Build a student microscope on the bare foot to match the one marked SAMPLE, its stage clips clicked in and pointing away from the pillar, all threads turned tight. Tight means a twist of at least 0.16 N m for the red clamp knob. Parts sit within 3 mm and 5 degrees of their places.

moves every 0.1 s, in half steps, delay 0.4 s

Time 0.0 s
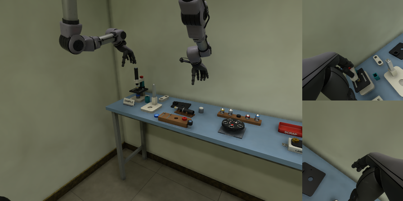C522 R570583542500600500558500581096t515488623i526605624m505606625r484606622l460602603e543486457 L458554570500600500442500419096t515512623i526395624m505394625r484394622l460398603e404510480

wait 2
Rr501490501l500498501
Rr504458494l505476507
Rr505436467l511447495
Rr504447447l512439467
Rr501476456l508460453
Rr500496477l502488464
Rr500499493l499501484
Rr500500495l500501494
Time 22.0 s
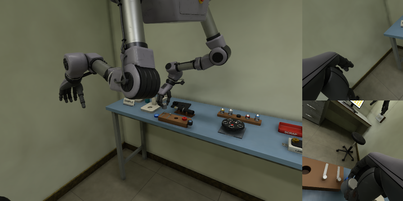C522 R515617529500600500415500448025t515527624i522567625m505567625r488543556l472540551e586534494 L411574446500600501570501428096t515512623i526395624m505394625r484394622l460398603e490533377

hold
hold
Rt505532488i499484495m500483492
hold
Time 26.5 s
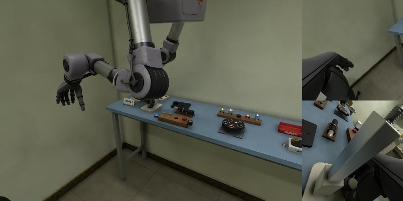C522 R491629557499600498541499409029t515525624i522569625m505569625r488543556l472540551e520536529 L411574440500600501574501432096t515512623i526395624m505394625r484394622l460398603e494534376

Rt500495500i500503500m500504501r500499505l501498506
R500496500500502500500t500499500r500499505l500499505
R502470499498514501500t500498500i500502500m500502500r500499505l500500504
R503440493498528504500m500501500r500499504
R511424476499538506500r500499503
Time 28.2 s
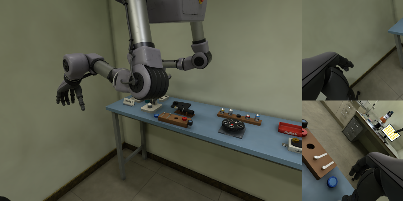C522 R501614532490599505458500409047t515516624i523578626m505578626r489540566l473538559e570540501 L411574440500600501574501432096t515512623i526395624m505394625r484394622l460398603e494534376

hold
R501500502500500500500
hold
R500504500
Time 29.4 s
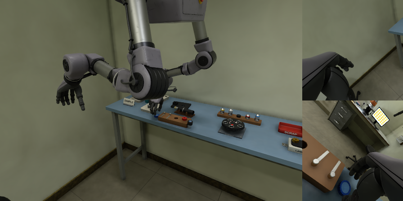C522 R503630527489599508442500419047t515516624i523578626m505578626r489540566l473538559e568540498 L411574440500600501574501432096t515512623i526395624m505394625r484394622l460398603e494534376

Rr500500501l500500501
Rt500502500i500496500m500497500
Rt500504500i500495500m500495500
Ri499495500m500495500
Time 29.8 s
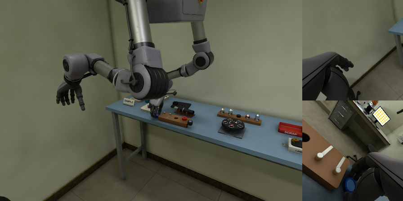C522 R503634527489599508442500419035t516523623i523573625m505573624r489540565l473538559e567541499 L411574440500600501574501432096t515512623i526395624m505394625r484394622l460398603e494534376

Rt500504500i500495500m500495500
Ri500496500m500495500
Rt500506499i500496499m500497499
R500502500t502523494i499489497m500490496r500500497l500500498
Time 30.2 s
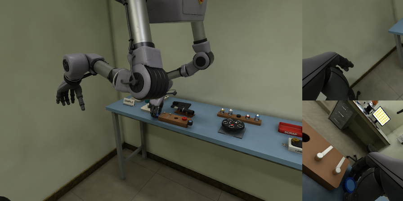C522 R503634527489599509442500419034t515522624i523571625m505571625r489540566l473538560e567541498 L411574440500600501574501432096t515512623i526395624m505394625r484394622l460398603e494534376

Rt504537486i499483494m500484493
R500500500m500484493r500500497l500500497
Ri499482494m500483493r500500497
Rt503531489i499483495m500484494r500500497l500500498
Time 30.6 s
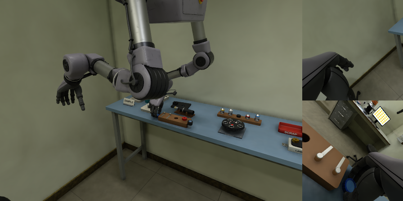C522 R503634527489599509442500419030t515523624i522568625m505568625r489540566l473538560e567541498 L411574440500600501574501432096t515512623i526395624m505394625r484394622l460398603e494534376

Rt503528490i499484495m500485494l500500498
Rt503525492i499486496m500487495r500500497l500500498
R500492500500504500500t503520494i499489497m500490496l500500498
R500478500500510500500t502517495i499491498m500491497r500501497l500501498
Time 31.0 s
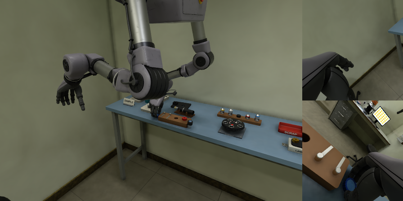C522 R503634527489599509442500419027t515526624i522568625m505568625r489540561l473538556e567541498 L411574440500600501574501432096t515512623i526395624m505394625r484394622l460398603e494534376

R500456500500522500500t502515496i499492498m500492497l500501498
R500434500500534500500l500501498
R500416500500544500500t502518495i499490497m500491497r500501499l500501498
R498408501500550500500t502521494i499489497m500490497
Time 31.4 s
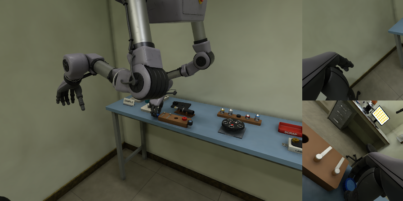C522 R503632527489599509439500421028t515525624i522568625m505568625r489540558l473538554e569540497 L411574440500600501574501432096t515512623i526395624m505394625r484394622l460398603e494534376

R492414510500554500500t502523493i499488497m500489496r500501499l500501499
R488436522501556502500t502524493i499487497m500488496r500501499
R483466537501556502500
R478492550500554500500
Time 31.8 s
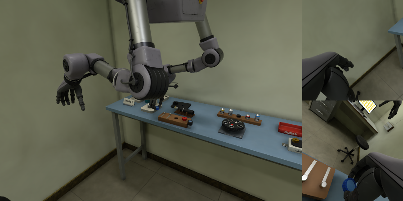C522 R503617527492599511421501439028t515525624i522568625m505568625r488541557l472539552e577536491 L411574440500600501574501432096t515512623i526395624m505394625r484394622l460398603e494534376

R472514563500554500500t503523493i499488497m500489496
R467530571502556499500t503521494i499489497m500490496
R468540573502554499500t502520494i499490497
R470542567503548501500t502519495m500491497
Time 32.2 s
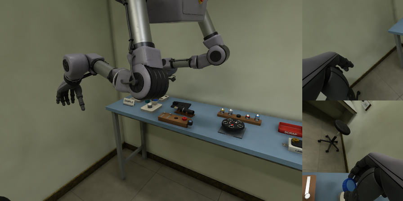C522 R500606533497599514403500477027t515525624i522567625m505568625r488543556l472540551e580533482 L411574440500600501574501432096t515512623i526395624m505394625r484394622l460398603e494534376

R476540556503538501500
R482540542502530499500
R488530526502518499500
R495516510
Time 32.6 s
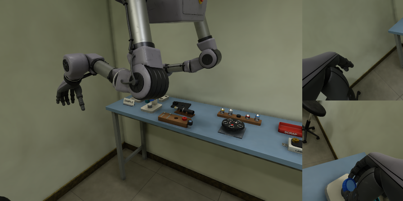C522 R494612548503599513401500517028t515525624i522568625m505568625r488543556l472540551e572537486 L411574440500600501574501432096t515512623i526395624m505394625r484394622l460398603e494534376

hold
R500500500
hold
R498504501
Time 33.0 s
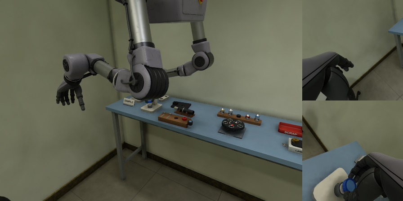C522 R491619556505599513406500535028t515525624i522567625m505568625r488543556l472540551e564540490 L411574440500600501574501432096t515512623i526395624m505394625r484394622l460398603e494534376

R499514503498502501500
R500518504
R502516503
R500514500
R499514498
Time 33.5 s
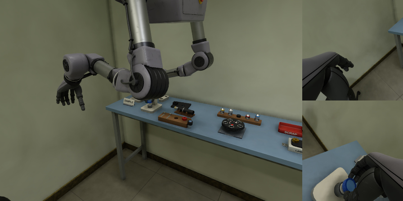C522 R491620556505599513406500535028t515525624i522567625m505568625r488543556l472540551e563540491 L411574440500600501574501432096t515512623i526395624m505394625r484394622l460398603e494534376

R500510500
Rt502521494
hold
hold
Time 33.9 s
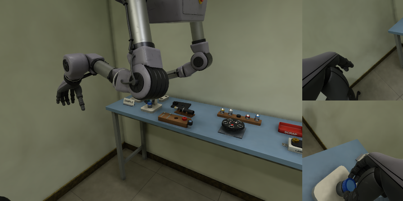C522 R491623557505599513407500536028t515525624i522567625m505568625r488543556l472540551e563541492 L411574440500600501574501432096t515512623i526395624m505394625r484394622l460398603e494534376

R500502500t502522494m500490497
Rt502517496i499492498m500493498
Rt501506499i500497499m500497499
Rt500499500i500501500m500501500
hold
Ri500501500m500501500
Rt500499500i500501500m500501500
Rt500498500i500503500m500503500
Rt500496500i500504500m500504500
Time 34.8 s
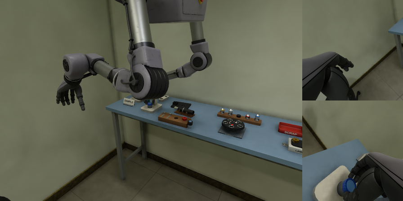C522 R491624557505599513407500536031t515522624i522569625m505569625r488543556l472540551e562541492 L411574440500600501574501432096t515512623i526395624m505394625r484394622l460398603e494534376

R500498500
Rt500499500r500498504l500499504
Ri500501500m500501500r500497506l501498505
R500494500r500497507l501498506
R501486502t500502500i500499500m500498500r500499507l500499505
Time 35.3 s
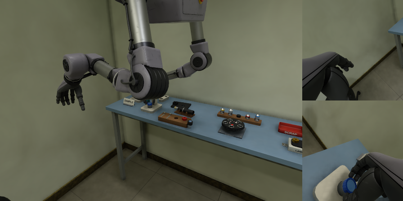C522 R491624557505599513407500536038t515519624i523573625m505573625r488543556l472540551e562541492 L411574440500600501574501432096t515512623i526395624m505394625r484394622l460398603e494534376

R502484503t500505500i500495500m500494500
R502486506t500509500i499492500m500491500l500500502
R500492504t500511500i499489500m500495500
Rt500506500i500495500m500495500
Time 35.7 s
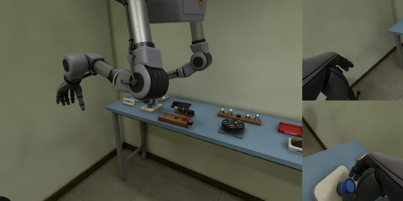C522 R491622557505599513407500536038t515520624i523573625m505573625r489539563l473538557e563541492 L411574440500600501574501432096t515512623i526395624m505394625r484394622l460398603e494534376

Rt500503500i500496500m500496500
Rt500503500i500497500m500495500
Rt500499500i500499500m500499500
Rt501509498i500495499m500496498r500500499l500500499
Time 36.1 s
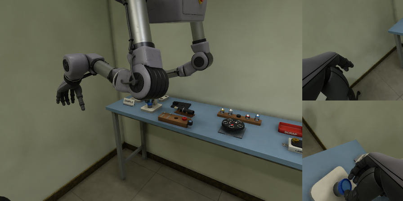C522 R491621557505599513407500536019t515530624i522563625m505566625r489540566l473538559e564541492 L411574440500600501574501432096t515512623i526395624m505394625r484394622l460398603e494534376

Rt500501500i500499500m500499500r500501500l500500501
Rt500503499i500498499m500498499l500500501
Rt500509497i500495498m500495498r500500498l500500499
Rt499500500i500499500m500499500r500500501l500500499
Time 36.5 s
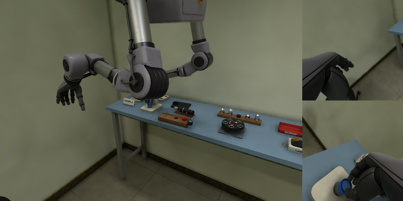C522 R491621557505599513407500536014t515532624i522561625m505562625r489540566l473538559e564541492 L411574440500600501574501432096t515512623i526395624m505394625r484394622l460398603e494534376

R500506500t500505499i500498500m500498500r500500499l500500498
R500512500t501508498i500496499m500496499r500500497l500500497
R500516500t500496502i500503501m500502501r500500501l500500501
R502518499
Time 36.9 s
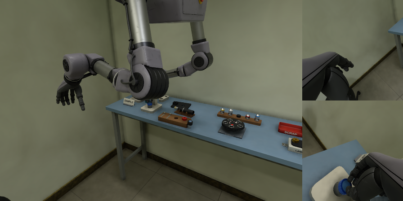C522 R491621557505599513407500536004t515538622i521557624m505558624r489540565l473538559e564541492 L411574440500600501574501432096t515512623i526395624m505394625r484394622l460398603e494534376

R503522498t499490503i501508503m500505502
R505526497t499490502i501510503
R507528496t499489503i501511504
R507528493t499488503i501513504m500503501
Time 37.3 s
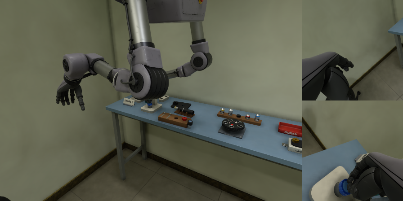C522 R490622558504599513407499536000t516541622i521554623m505558625r489540565l473538559e563541493 L411574440500600501574501432096t515512623i526395624m505394625r484394622l460398603e494533376

R508518490t499487503i501515504
R507508488t499484503i502518504m500503500
R507498488t499479503i502523504m500505500
R503486493t499478502i502526502m500508500
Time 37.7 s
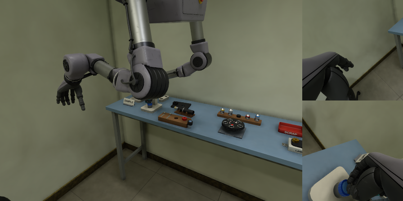C522 R490622559504599513407499536002t516540622i521553623m505560625r489540566l473538559e562541493 L411574440500600501574501432096t515512623i526395624m505394625r484394622l460398603e494533376

R501478497i502523500
R498470501t500500499i500501499
R500480500t501508499i499491499
Ri499488500
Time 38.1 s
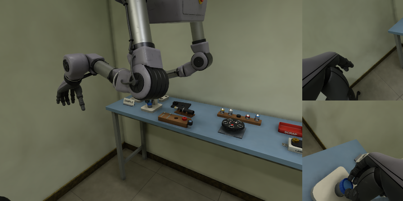C522 R491621557505599512407500536033t515521625i523574627m505565625r489540566l473538559e564541492 L411574440500600501574501432096t515512623i526395624m505394625r484394622l460398603e494534376

hold
Rt500502500
R502498496498500501500t500498500i500501500m500503500
R514482477491502501500t500494500i501505500m500506500
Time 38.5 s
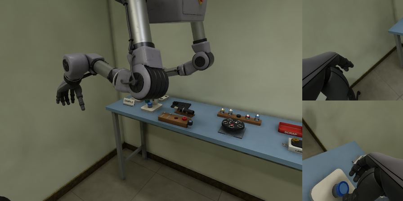C522 R491617557505599513407500536036t515521625i523574626m505569626r489540566l473538559e565540491 L411574440500600501574501432096t515512623i526395624m505394625r484394622l460398603e494534376

R530462454482506502500t500493500i501507500m500507500
R547450436476508503500
R560448438471508507500
R581466474469510508500
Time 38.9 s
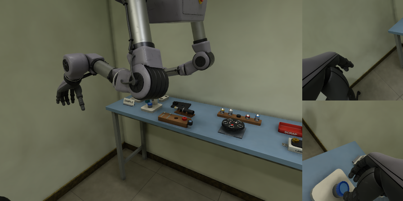C522 R491616556505599511407500536033t515523625i523571626m505571626r489540566l473538559e565540491 L411574440500600501574501432096t515512623i526395624m505394625r484394622l460398603e494534376

R597492518469510508500
R595516555475508509500
R585532574479508509500
R581538581481508507500
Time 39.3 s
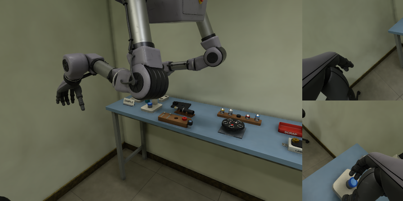C522 R505605543500599489409505542045t515517625i523577626m505577626r489540566l473538559e584532488 L411574439500600501574501432096t515512623i526395624m505394625r484394622l460398603e494533376

R578538581483506506500
R572536575487506506500
R561534565489506505500
R546536546491504504500
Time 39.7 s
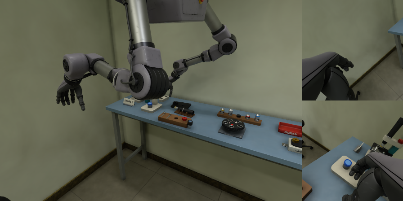C522 R525611557493596473412507546045t515517625i523577626m505577626r489540566l473538559e604520517 L411574440500600501574501432096t515512623i526395624m505394625r484394622l460398603e494533376

R528534529495502503500
R513522513497502502500
hold
hold
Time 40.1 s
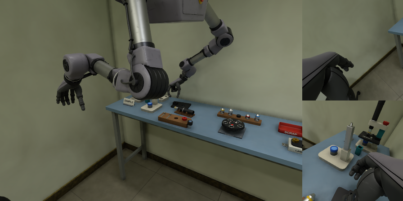C522 R537618570489593466413508549045t515517625i523577626m505577626r489540566l473538559e604515532 L411574440500600501574501432096t515512623i526395624m505394625r484394622l460398603e494533376

hold
R499502498
R500504500
R500520500
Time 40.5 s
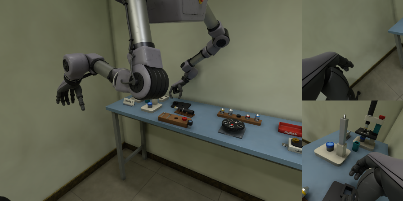C522 R540621573487592464413507549045t515517625i523577626m505577626r489540566l473538559e601516536 L411574440500600501574501432096t515512623i526395624m505394625r484394622l460398603e494534376

R500538500
R496542498
R499538498t500503500i500497500m500498500
R500530500t500506499m500498499r500500499
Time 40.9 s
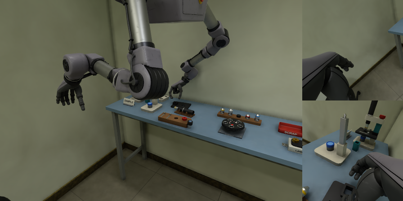C522 R540622573487592464413507549045t515517625i523577626m505577626r489540566l473538559e601517535 L411574440500600501574501432096t515512623i526395624m505394625r484394622l460398603e494534376

R500520500t500510499i500495499m500496499r500500498l500500498
R500510500t500501500i500499500m500499500r500499500l500500501
Rt500497501r500500501l500500501
Rr500500501l500500501
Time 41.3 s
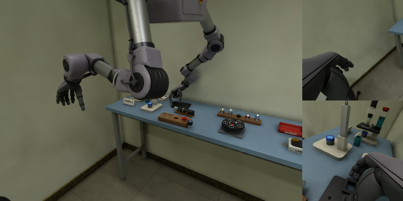C522 R540631573487592464413507549043t515518625i523576626m505576626r489540566l473538559e594523534 L411574440500600501574501432096t515512623i526395624m505394625r484394622l460398603e494534376

Rt499497500i500498500m500499500
Rt499499500i499494500m500495500
Rm500491500
Ri499494500m500493500
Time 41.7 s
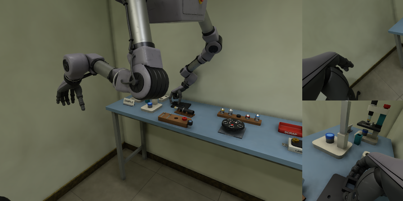C522 R540633573487592464413507549037t516522624i523574626m505574625r489540566l473538560e591525534 L411574440500600501574501432096t515512623i526395624m505394625r484394622l460398603e494534376

Rt499500500m500499500
Rt500516497i499492498m500494497r500500499l500500499
Rt502532490i499485495m500486494r500500497l500500497
Rt504542483i498479492m500480491
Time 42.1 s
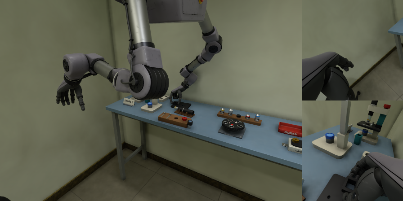C522 R539633573487592464413507549034t516521624i522569626m505570626r489540566l473538560e591525534 L411574440500600501574501432096t515512623i526395624m505394625r484394622l460398603e494534376

Ri498479492r500500497
R502502499t504541482i498477491m500479491r500500497l500500498
Rm500480492l500500498
Rr500500497l500500498
Rt504540483i498477492r500500497l500500498
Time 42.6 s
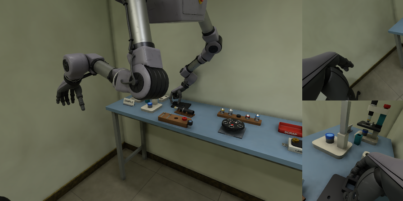C522 R539633573487592464413507549028t516524624i522567625m505568624r489540563l473538557e591525534 L411574440500600501574501432096t515512623i526395624m505394625r484394622l460398603e494534376

R500500500t504537485i498479493m500482493l500501498
R495482503500504500500t504536486i498480493m500483493r500501497l500501498
R488462508500512500500t504534487i498481493m500484494l500501498
R473442517502526499500t504532489i499482494m500485494l500501498
